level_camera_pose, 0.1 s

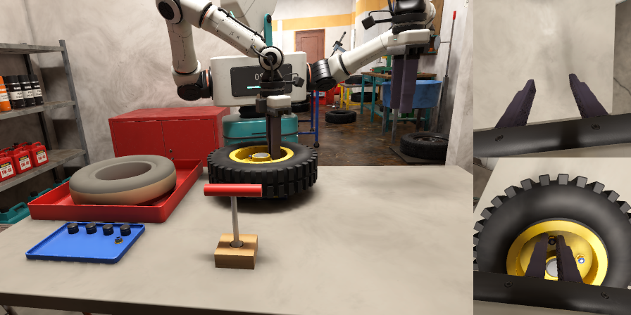R 92 250 839, 0 100 0, 29 0 -96, 15. L 389 120 746, 0 100 0, 16 0 99, 62. Base. Camera 1197, -2 29 96, 100 6 0
R523563460500600500529500404015 L597530437500600500516500599062 B500500500

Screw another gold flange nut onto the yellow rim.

R523560460500600500529500404015
